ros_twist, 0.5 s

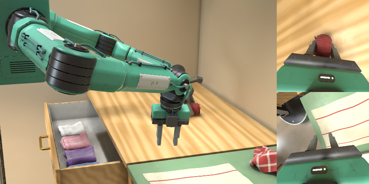R 471 -432 320, -2 17 -99, 98 -18 -5, 40. L 831 213 165, 41 -2 -91, -56 -79 -24, 49. Base. Camera 75 -1536 846, 25 92 -30, 96 -26 0

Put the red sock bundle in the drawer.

right_twist: {linear: {x: 0.000, y: 0.000, z: 0.000}, angular: {x: 0.00, y: 0.00, z: 0.00}}
right_gripper: {position: 0.040}
left_twist: {linear: {x: 0.001, y: -0.001, z: 0.000}, angular: {x: 0.00, y: 0.00, z: 0.00}}
left_gripper: {position: 0.044}
cmd_vel: {linear: {x: 0.000, y: 0.000}, angular: {z: 0.000}}
